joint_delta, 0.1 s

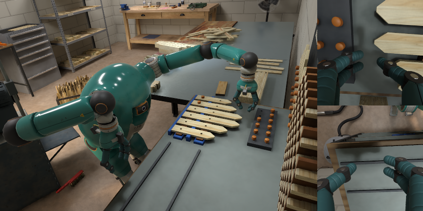R joints 129 123 -76 125 116 -104 -59, 333 -412 144, 0 0 -100, -4 100 0, 48, tips 0 -33 145, 12 32 147, -12 32 146. L joints 128 57 -85 70 -76 93 -137, 628 185 92, 3 1 -100, -100 -3 -3, 23, tips 0 21 145, 12 -19 147, -12 -19 147. Torso joints 351. Base. Camera 786 -820 691, -47 73 -50, 86 50 -9

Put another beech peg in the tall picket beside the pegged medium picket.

R501500501499501499500499t500500500i500499500m500500500 L502418487340483491421500t500500500i500500500m500500500 B500500500
